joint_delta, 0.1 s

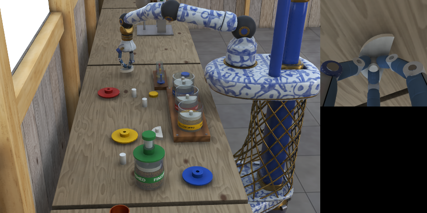R joints 9 75 -47 56 50 66 9, 600 -296 839, 0 -1 -100, 52 -86 1, 10, tips 0 -13 146, 11 7 146, -11 6 146. Torso joints 577. Base. Camera 528 1893 1749, -4 -88 -47, -100 5 0

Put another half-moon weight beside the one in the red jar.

R429413498644476464385490t500517490i479488485m522488484 B500500500
